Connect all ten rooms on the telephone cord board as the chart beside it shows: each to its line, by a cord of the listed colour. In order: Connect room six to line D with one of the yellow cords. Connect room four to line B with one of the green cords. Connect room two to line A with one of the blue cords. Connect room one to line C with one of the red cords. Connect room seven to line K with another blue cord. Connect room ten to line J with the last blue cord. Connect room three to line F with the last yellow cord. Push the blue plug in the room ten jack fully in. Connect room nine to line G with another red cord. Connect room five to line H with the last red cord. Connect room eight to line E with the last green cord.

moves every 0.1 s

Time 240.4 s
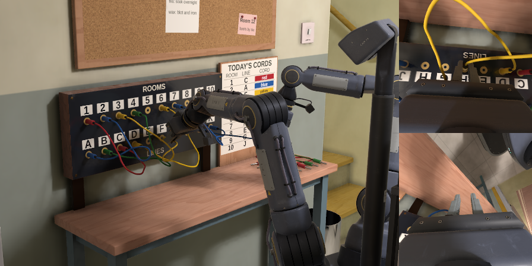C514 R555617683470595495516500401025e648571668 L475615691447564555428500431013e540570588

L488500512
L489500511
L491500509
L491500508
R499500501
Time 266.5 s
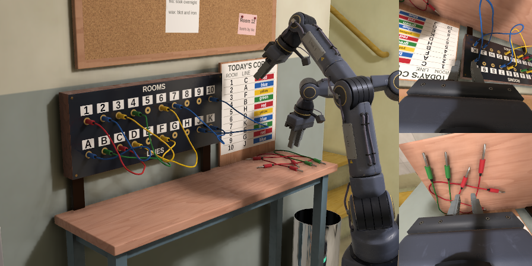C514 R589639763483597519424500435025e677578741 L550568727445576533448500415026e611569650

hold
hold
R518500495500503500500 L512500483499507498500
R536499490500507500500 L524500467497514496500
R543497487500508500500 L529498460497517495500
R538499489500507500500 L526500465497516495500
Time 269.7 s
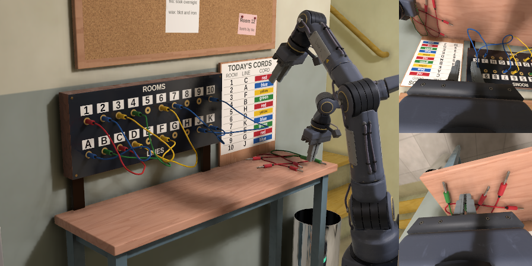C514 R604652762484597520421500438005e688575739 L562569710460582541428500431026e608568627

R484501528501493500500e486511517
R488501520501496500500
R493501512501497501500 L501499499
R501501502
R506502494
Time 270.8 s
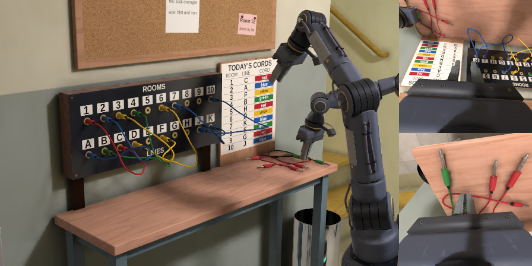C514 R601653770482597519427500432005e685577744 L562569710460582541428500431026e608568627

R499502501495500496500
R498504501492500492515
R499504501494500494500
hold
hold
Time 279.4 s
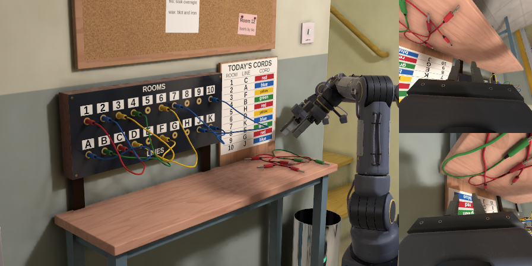C514 R584635801430571500500500400031e694591763 L584622733433574504491498400026e627569653

L490529527501485502500
L484527530501485502500
L480525532501485502500
L478524533501485502500
L481519526501488502500
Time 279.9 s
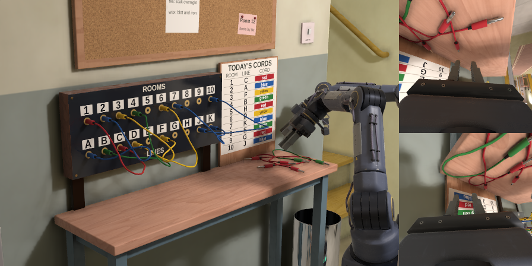C514 R584635801430571500500500400031e694591763 L575638751432572484521499402026e630583684

L487513517501492502500
L493506508501496501500
hold
L500499499500500500500
hold
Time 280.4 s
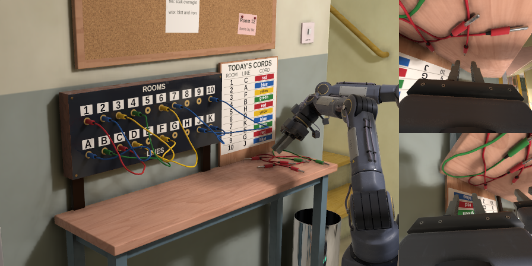C514 R584635801430571500500500400031e694591763 L571641756432571479529500404026e628590692

R500499499
hold
hold
L500499498
R499498498
hold
R500499498
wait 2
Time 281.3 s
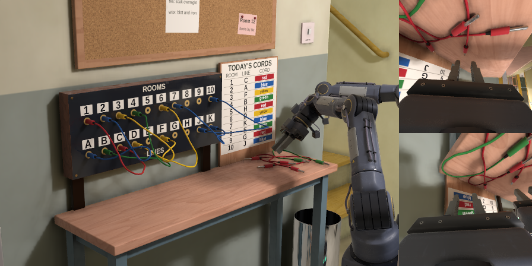C514 R584635801430571500500500400031e694591763 L571641756432571479529500404026e628590692

L494512497
L489523495
L489524496
L492521497
L494517497
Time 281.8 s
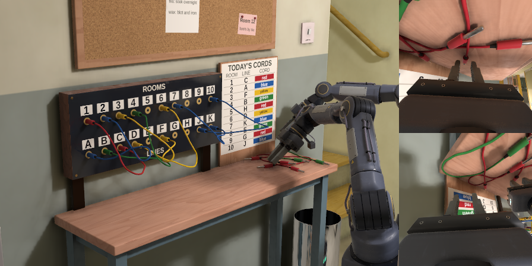C514 R584635801430571500500500400031e694591763 L567653754432571479529499404026e627591693

L495513497
L498506498
hold
L500499499
L500499499500500500474
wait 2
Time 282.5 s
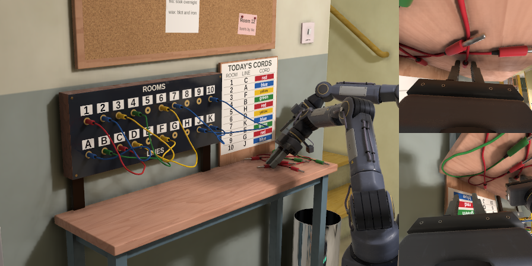C514 R584635801430571500500500400031e694591763 L566655754432571479529500404026e627592694

hold
hold
hold
L500498499
L500490498501501500500
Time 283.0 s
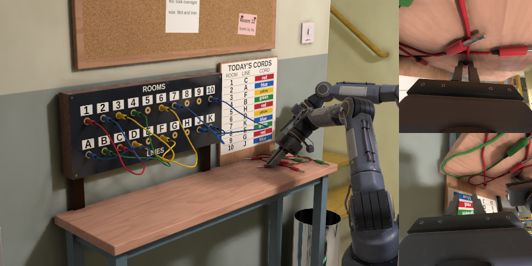C514 R584635801430571500500500400031e694591763 L566655754432571479529500404013e627592694

L500483498501503500500
L500482495500508500500
L500486493500514500500
L501490492500517500500
R498499496500501500494 L501493491500518500500
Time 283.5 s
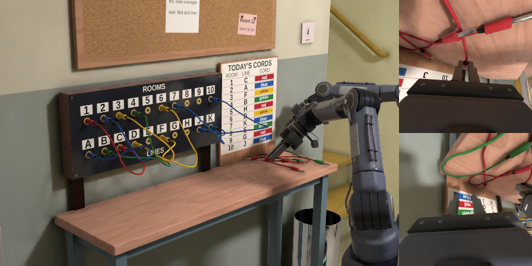C514 R584635800430571500500500400031e694591763 L566647752429571495507500400013e628583684

R488503484500503500500 L501494491500518500500
R477506470500505500500 L501494490500519500500
R472508465500506500500 L502495491500519500500
R472508464500506501500 L502495491500518500500
R472508463501506501500e479492487 L503495491500518500500
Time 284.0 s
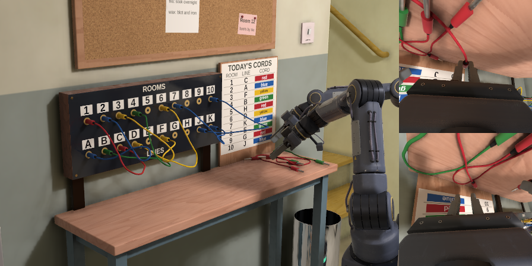C514 R571639784430571507490500401025e687587757 L567645747432570520472500404013e625573667

R475506466501506500500e478493487 L503495491500518499500
R484504478500504500500 L502496493500515499500
R495501492 L501497495500511500500
L501498497
hold
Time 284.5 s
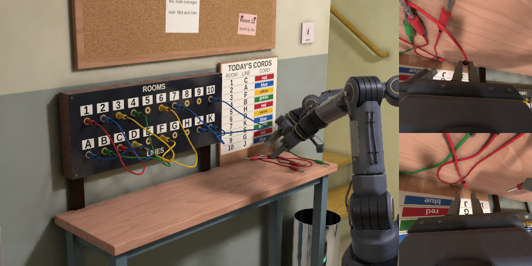C514 R565641777430571510485500401025e681585753 L568643744438571533453500412013e620569655

L500499499500500500500
hold
hold
hold
R491511500500494500500
R481522500500489500500
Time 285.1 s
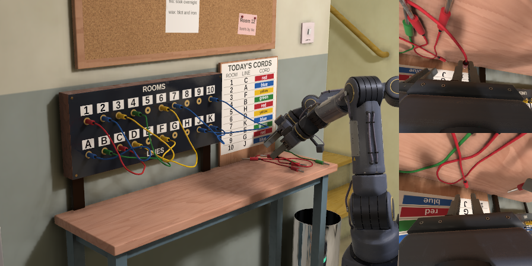C514 R563642777430571508489500401025e680587755 L568643744438571533453500412013e620569655

R480526500500488500500
R484522499500490500500
R490518499500495500500 L501499499
R493515499
R497507499
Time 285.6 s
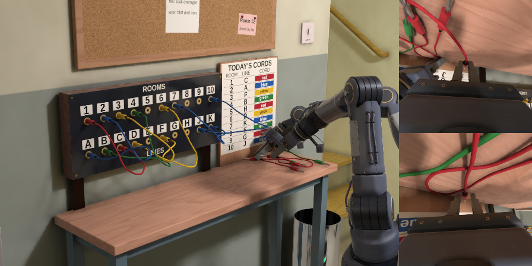C514 R555654778429571498503500400025e672597763 L568643745438571533453500412013e620569655

hold
hold
R501499499500500500475
hold
hold
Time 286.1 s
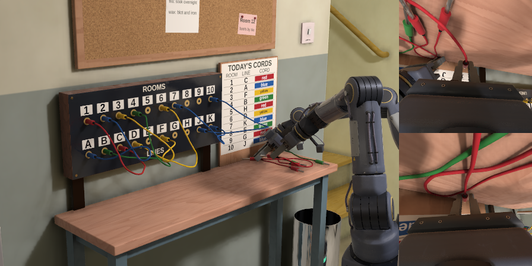C514 R555655777429571498503500400013e672597763 L568643745438571533453500412013e620569655

hold
hold
hold
R511484500501507500500 L502492489500507500500
R521470500501514500500 L504485480500514500500
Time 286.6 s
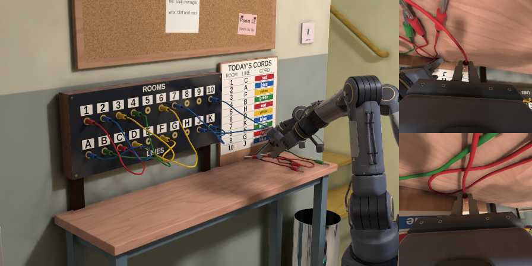C514 R558651778429571503495500400013e673594761 L568641742440571537447500415013e619568652

R526462497500516500500 L505482475501517500500
R526464499500517500500 L504483476500517500500
R526465500500517500500 L504483476500517500500
R524467500500516499500 L504484478500516500500
R515480500500509499500 L503491487500509500500
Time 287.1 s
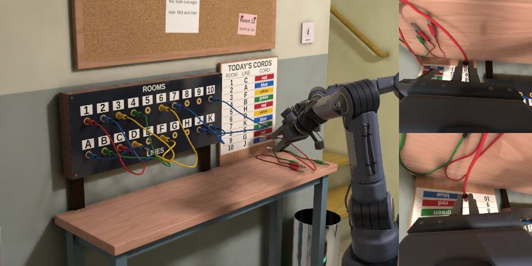C514 R571632777434571524466500406013e685578744 L570632729454570554424500435013e608568625

R505494500500503500500 L502497496
hold
L500499500500500500500
hold
hold
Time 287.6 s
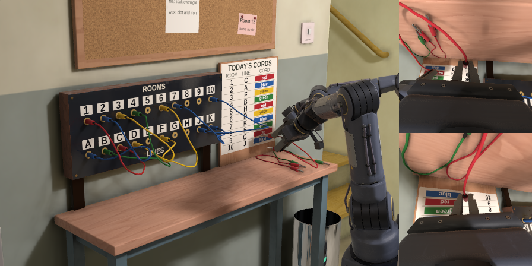C514 R572632778434571525465500406013e685577743 L570632729455571554423500436013e607568623

hold
hold
hold
hold
R509496494500501499500 L509497492498501499500
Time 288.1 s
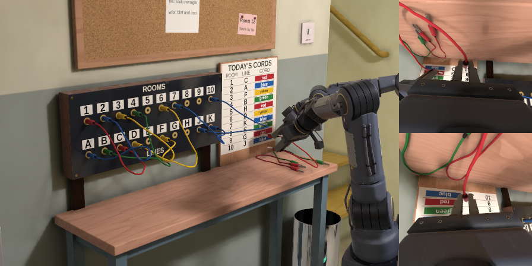C514 R572632777434571525465500406013e685577743 L570632729455571554423500436013e607568623

R518492488499502498500 L519494485496502497500
R528487480498502496500 L528489477494503495500
R535485477497503495500 L533485473493503494500
R538483474497504494500 L532478473492503494500
R538483474498504494500 L527472476491503494500
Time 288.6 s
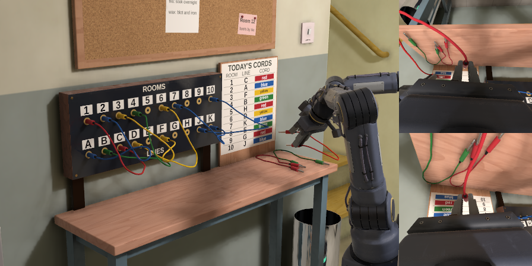C514 R589625766441577525460499409013e698572735 L585624716465581547420500440013e603572611

R537483475498504494500 L522466480491503493500
R537481475497504494500 L519461482492503493500
R535479475497503495500 L514466486493503495500
R534476475497503495500 L510475490495502497500
R534475475497504494500 L506486495497501498500
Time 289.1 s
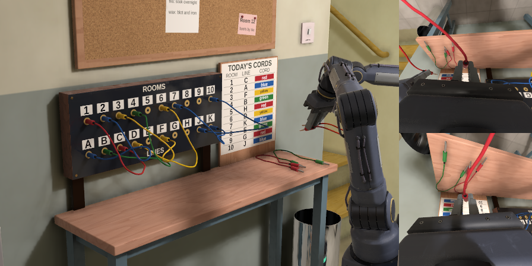C514 R608614752451583525453499412013e713571726 L593607709475589538417500444013e602572610

R533474475497504494500
R531473476497504494500
R530473476498504494500
R525477481498503496500
R518483486498502497500
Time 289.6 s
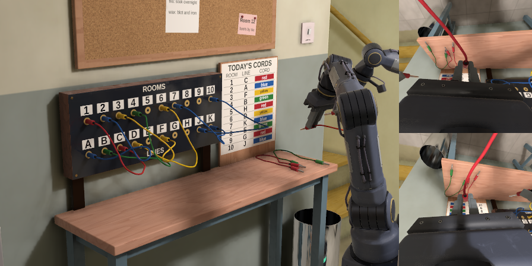C514 R624601740460588524447500415013e721572721 L593607709475589538417500444013e603572611

R509492492
R503497497
hold
hold
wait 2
R500500500 L501500500
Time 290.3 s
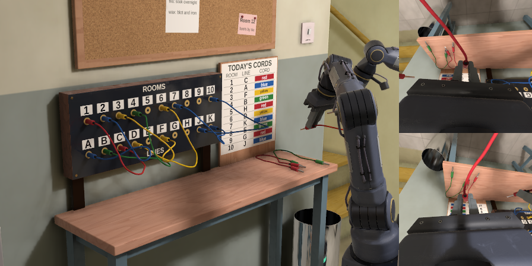C514 R625599739461589524447500415013e722572721 L593607709475589538417500444013e603572610

L501500501
hold
hold
hold
B501503500
B501511500
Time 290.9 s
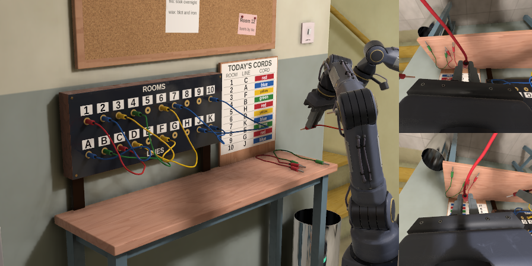C514 R625600739461589524447500415013e721572721 L593607709475589538417500444013e602572611

B500522500
R499499498 B500533499
B500543499
B500551499
B501557500
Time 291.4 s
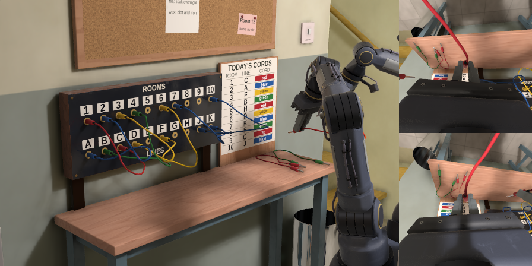C514 R611600726461589524447500415013e707572708 L579607696475589538417500445013e588572597

B501563499
B500564499
B500565499
B501561500
B501557499
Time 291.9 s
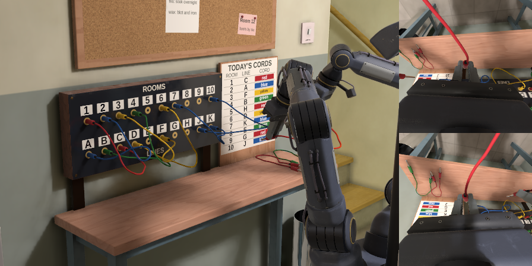C514 R586599702462589524447500415013e682572684 L554607672475589538417500445013e563572574

B500551499
B500544500
B500534500
B500524500
B500511500
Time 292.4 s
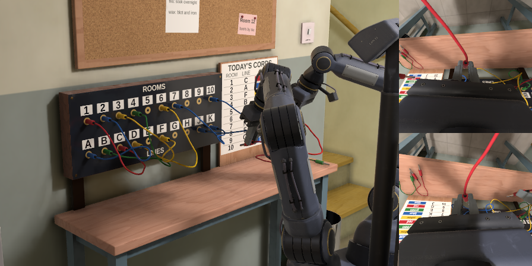C514 R569599687462589524447500416013e666572668 L537607656476589538417501445013e547572559

hold
hold
hold
hold
R493494502501500502500 L495498504503500502500
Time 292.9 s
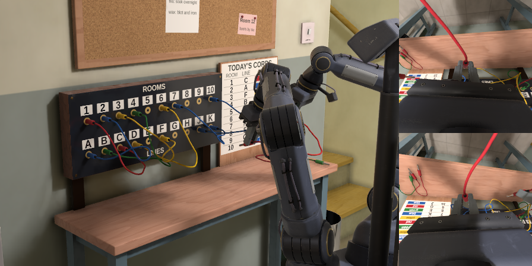C514 R569600687462589524447500415013e666572668 L538607656475589538417500445013e546572558

R485488506503500504500 L489496510506500504500
R475482509504500506500 L482494516510500507500
R468478512505500508500 L476493521512499509500
R465479514505500509500 L473494523512498508500
R463482515506500509500 L473496525510498507500
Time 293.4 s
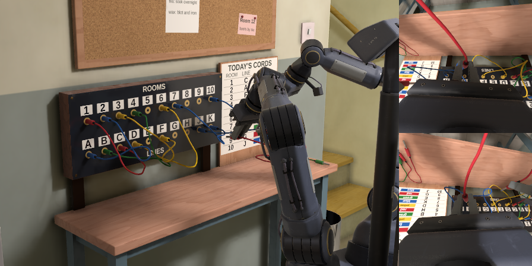C514 R555590693452582530446500416013e656570672 L527604666464578552417500444013e547572558

R462485515506500509500 L472499526507496505500
R463488516506500509500 L470502528505495504500
R471491514505500508500 L470504529503494502500
R479494509503499506500 L470506529502493501500
R490496504 L471508527501493501500
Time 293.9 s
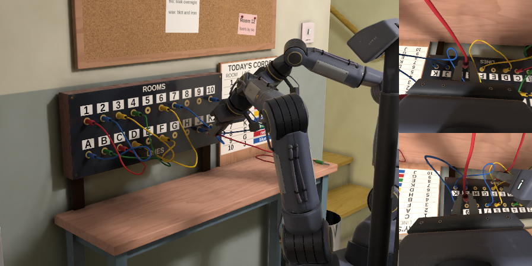C514 R537585700441571537447500415013e645570676 L510606682455571554423500436013e551568573

R498498501501500501500 L472511522500494501500
R501499499 L476516513500496500500
L481518504
L486516499
L491512498
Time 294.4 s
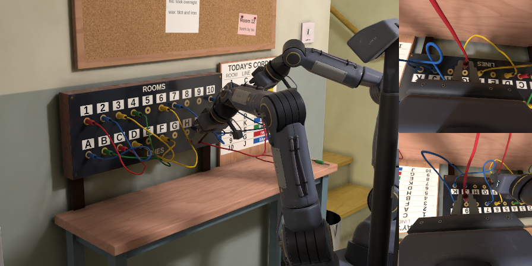C514 R537584701440571538447500415013e645570676 L498615689451571551428500431013e551568584

L496507499
hold
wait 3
R501499499
R502499498 L502498499
hold
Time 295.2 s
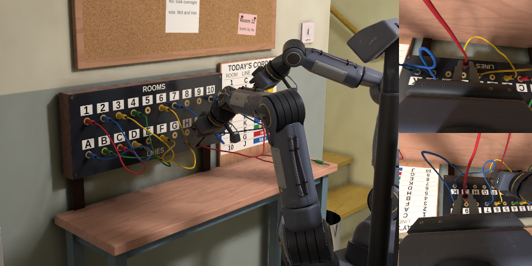C514 R537584701440571538447500415013e645570676 L497617689451571551428500431013e550568585

hold
hold
L498494502502500502500
L495489506504500504500
L489491512
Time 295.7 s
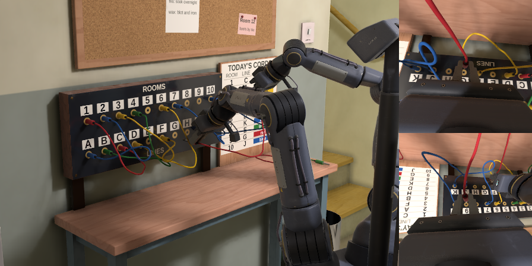C514 R537584700440571538447500415013e645570676 L496614690450568553428500431013e551568585

L484496517501499501500
L485499516
L488499513501500501500
R501499499 L490498510
L491499509
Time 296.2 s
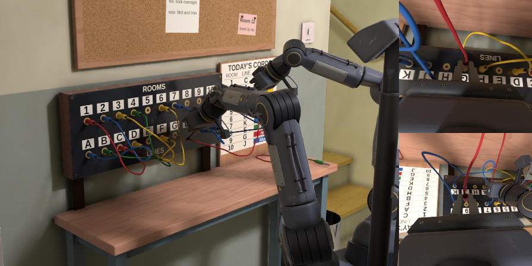C514 R537584700440571538447500415013e645570676 L488613698448567554428500431013e549569595

L491500509
L491499509
L490499510
L489499511
L489500511
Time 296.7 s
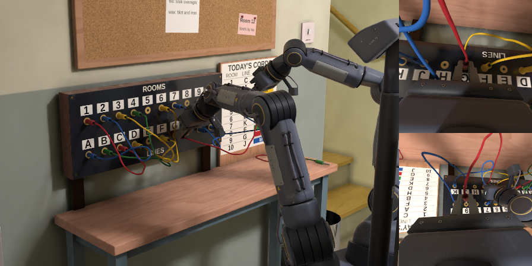C514 R537584700440571538447500415013e645570676 L484613703449567553428500431013e547571600

L492499508
L492500508
hold
hold
L497500503
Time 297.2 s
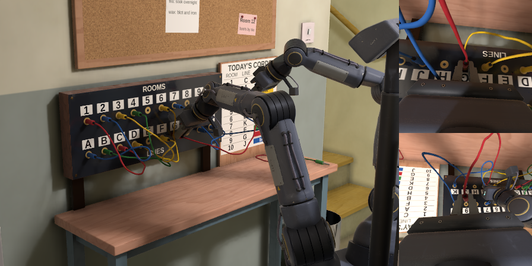C514 R537584700440570538447500415013e645570676 L484613703449568553428500430013e547572601

L500500499500500500513
L501500499e504499500
L501500499
hold
hold
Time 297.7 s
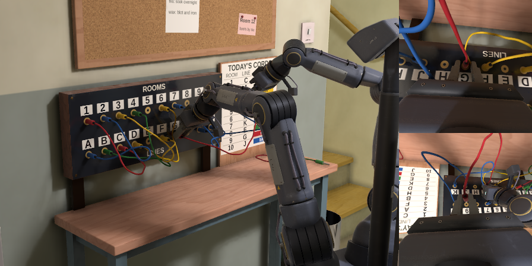C514 R537584701440571538447500415013e645570676 L484613703448567553428500430026e548571601

hold
R498500499500501500500 L502499498
R485504500500505500500 L507498492
R471509501500509500500 L515497484
R466510504500511500500 L523494475
R469509508500511500500 L530492468500501500500
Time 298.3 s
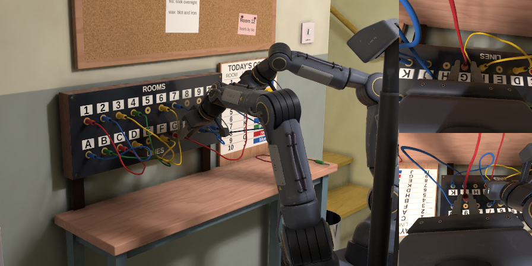C514 R526588702445571544437500422013e633571677 L490612696449568553428500431026e550569593

R474509514500510501500 L530491463500503500500
R478509517501509501500 L529491460500506500500
R488505512501506500500 L527491458500508500500
R497501504 L526490456499510500500
L525489456499511500500
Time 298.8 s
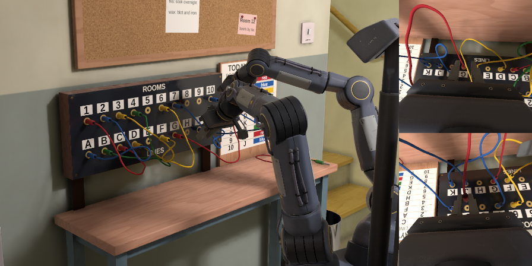C514 R517592708452571551427500431013e620573677 L505607675455567559420500440026e548570564

L525489455500511500500
L525488455500511499500
L524488457499511499500
L520490465499509500500e487524467
L515493474499506500500
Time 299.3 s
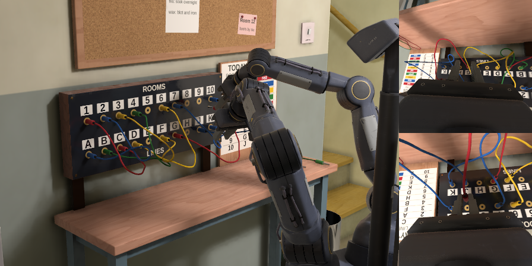C514 R517591708451571551428500431013e620573677 L517601652468567567410500456026e541583538

L508496487499503500500
L504498496
hold
hold
hold
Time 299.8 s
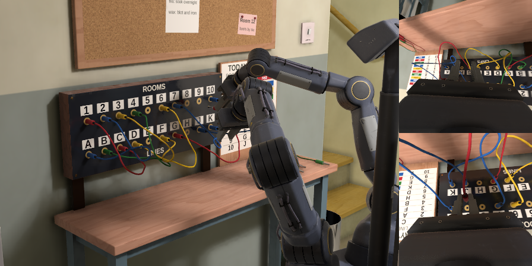C514 R517592708452571551428500431013e620574677 L519601648469568567409499459026e539585535

hold
R502499500
hold
L501499500
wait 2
R497497504
R493494509500500501500
R489493514
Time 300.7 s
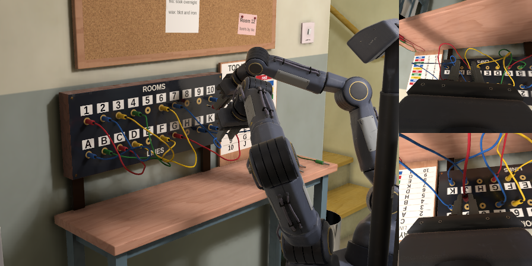C514 R515591710451571551428500431013e618574678 L518601648469568567409499459026e540585535

R486492516
R487494515501500501500
R489496512
R492498510
R492499509
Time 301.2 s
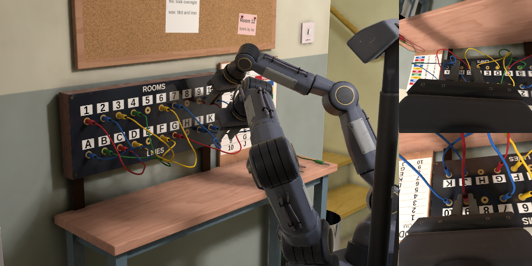C514 R508588717451570551428500431013e609578679 L518600648469568567409499459026e540585535

R492499510
R491499511
R491499511
R489500513501500501500
R490500514
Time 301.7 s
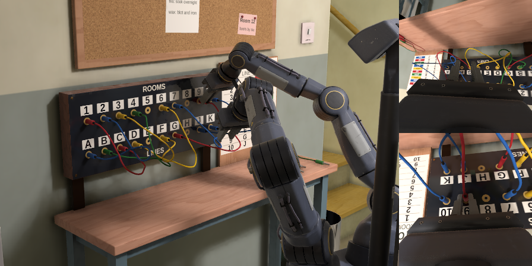C514 R504588721451571550428500431013e601583679 L519600648469568567409499459026e540585535

R492500512
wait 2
R494500510
hold
R495500509
R498499505501500501500
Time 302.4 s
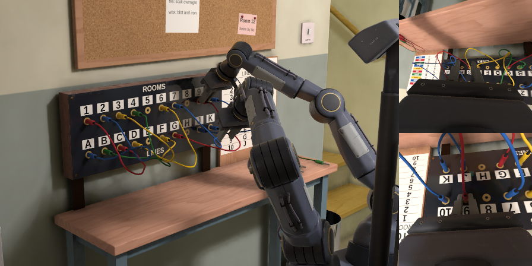C514 R504588722452572550428500430013e599584679 L519600648469568567409499459026e540585535

R501499500500500500513
R502499499
hold
hold
hold
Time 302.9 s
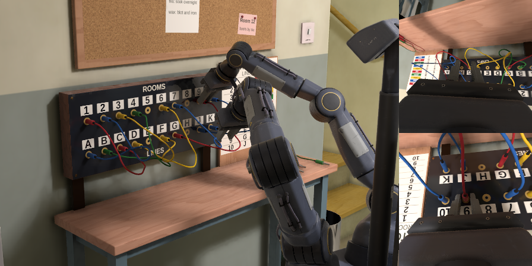C514 R504588722452572550428500430026e599583679 L518601648469568567409499459026e539585535

hold
R503498498 L503499500501501500500
R508497493 L510502506501504502500
R515494487 L518505512501507504500
R527491482499500500500 L529507520501511506500
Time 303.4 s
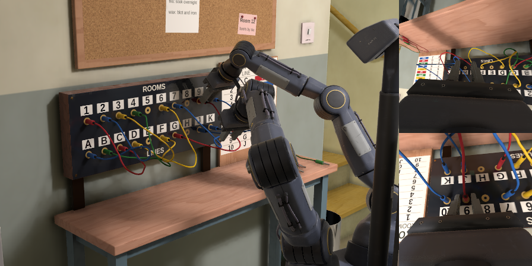C514 R507587719452572550428500430026e604580678 L522602651471566569407497464026e539585535

R538491480498501499500 L537510525502515507500
R548492485496502497500 L541511528503516508500
R552495491495502496500 L540511528503516508500
R555499496494503495500 L540512528502517508500
R554502500494503495500 L540512528502517508500
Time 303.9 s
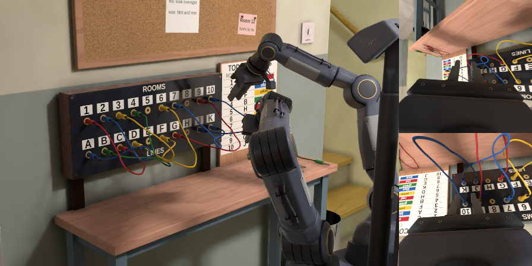C514 R532584712457578546426499433026e627572678 L543608666484560578402484492026e540580543

R552507505494502495500 L537513529503516508500
R552511509495502496500 L536514530503516508507
R551516513495503496500 L534515531503517508500
R548518516495503495500 L531516531503517508500
R547520518494503495500 L530518533502516508500
